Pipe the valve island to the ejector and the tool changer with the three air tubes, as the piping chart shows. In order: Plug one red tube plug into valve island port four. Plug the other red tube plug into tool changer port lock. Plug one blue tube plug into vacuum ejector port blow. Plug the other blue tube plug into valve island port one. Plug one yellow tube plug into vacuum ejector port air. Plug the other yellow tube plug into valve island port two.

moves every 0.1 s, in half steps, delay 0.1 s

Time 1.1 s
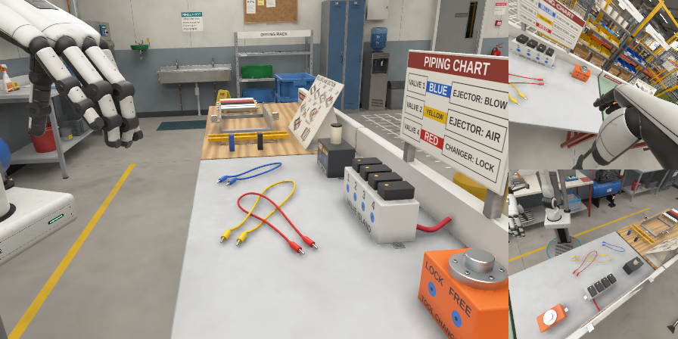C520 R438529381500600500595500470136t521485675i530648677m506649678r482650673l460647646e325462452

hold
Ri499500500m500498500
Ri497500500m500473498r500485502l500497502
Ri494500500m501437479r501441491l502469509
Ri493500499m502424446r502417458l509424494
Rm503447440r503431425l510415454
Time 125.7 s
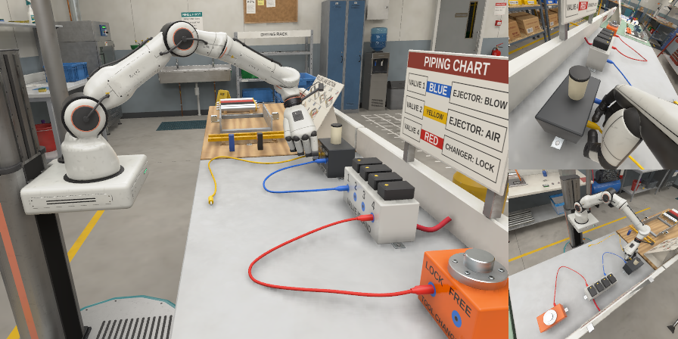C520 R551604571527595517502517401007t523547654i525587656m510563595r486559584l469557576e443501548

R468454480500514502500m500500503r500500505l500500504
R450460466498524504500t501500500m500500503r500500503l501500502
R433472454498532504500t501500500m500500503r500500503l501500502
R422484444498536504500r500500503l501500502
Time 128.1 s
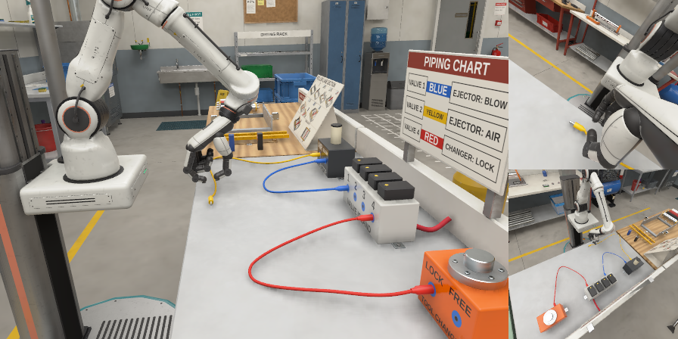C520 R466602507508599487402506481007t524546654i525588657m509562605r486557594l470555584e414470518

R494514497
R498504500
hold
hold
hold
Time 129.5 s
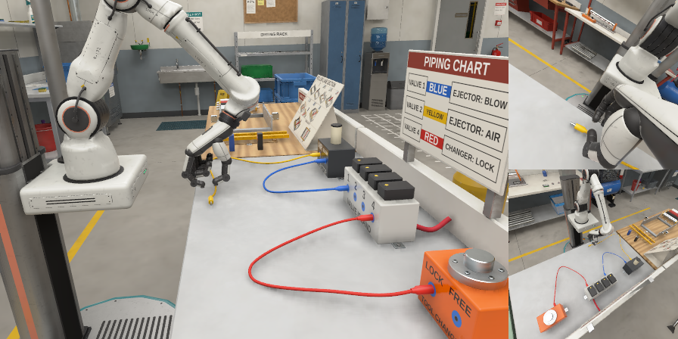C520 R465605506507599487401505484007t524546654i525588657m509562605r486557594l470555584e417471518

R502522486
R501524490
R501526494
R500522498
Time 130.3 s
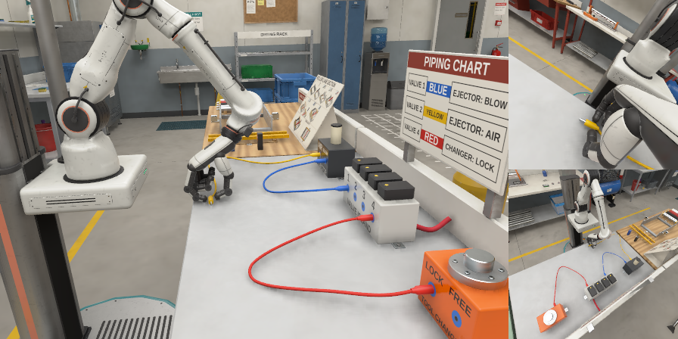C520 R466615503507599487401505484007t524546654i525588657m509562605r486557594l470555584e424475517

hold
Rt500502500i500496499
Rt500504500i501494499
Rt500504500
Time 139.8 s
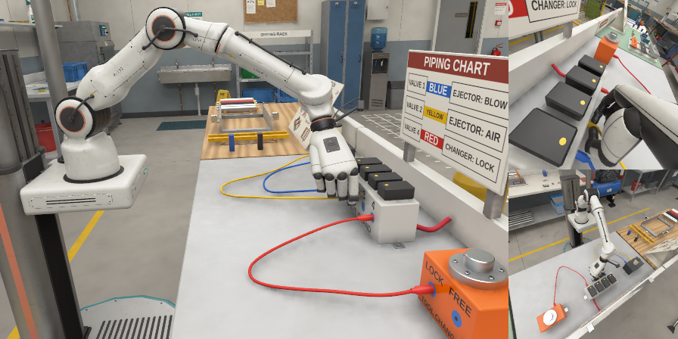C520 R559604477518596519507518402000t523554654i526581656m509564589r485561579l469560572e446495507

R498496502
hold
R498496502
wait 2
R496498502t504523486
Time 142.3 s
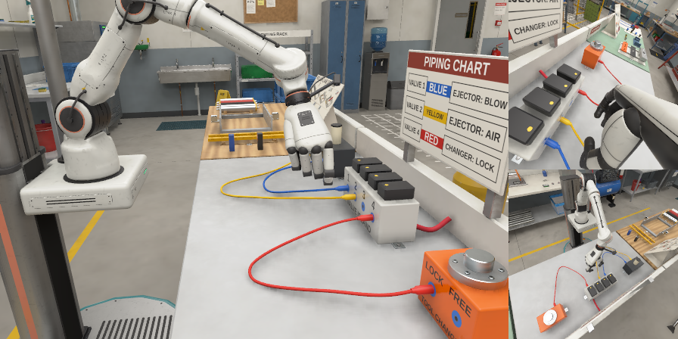C520 R541585476519596518508517402030t523531657i523602658m509561605r485558593l469556583e427477508

R418448492
R422450493
R428454493
R436460494
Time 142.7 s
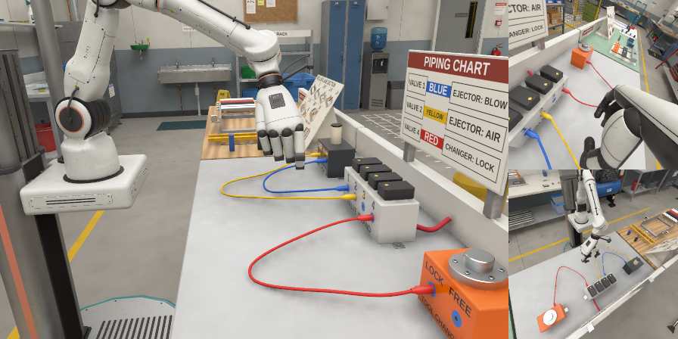C520 R524574474519596518508517402030t523531657i523602658m509561605r486558594l469556584e410468509

R446466496
R458474497
R468480496
R482488498
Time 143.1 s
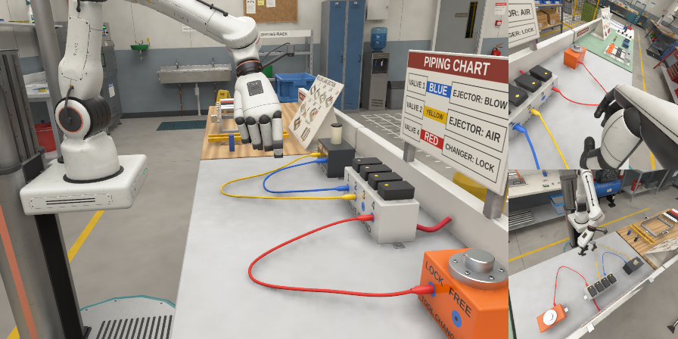C520 R512567473519596518508517402030t523531657i523602658m509561605r486558594l469556584e397464510

hold
hold
hold
hold
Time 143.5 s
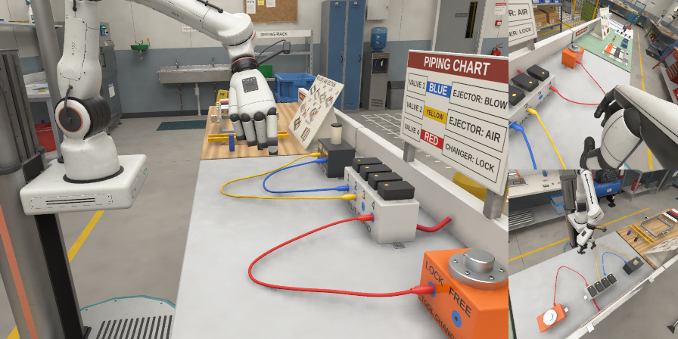C520 R510566473518597519508517402030t523531657i523602658m509561605r486558594l469556584e395463511

hold
hold
hold
hold
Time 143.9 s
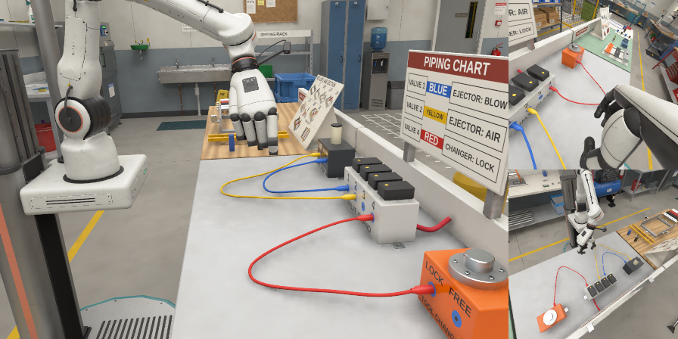C520 R510566473518597519508517402030t523531657i523602658m509561605r486558594l469556584e396464511

hold
hold
hold
hold
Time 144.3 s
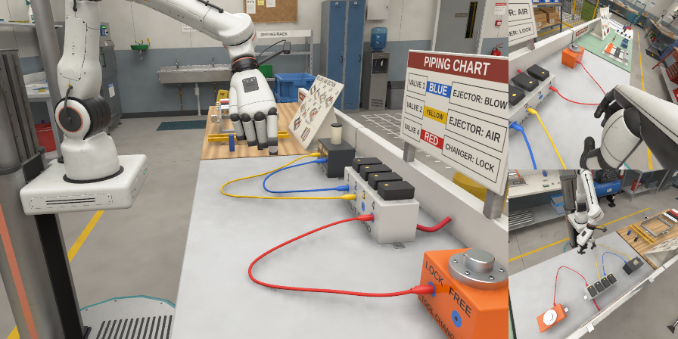C520 R510566473518597519508517402030t523531657i523602658m509561605r486558594l469556584e396464511

done
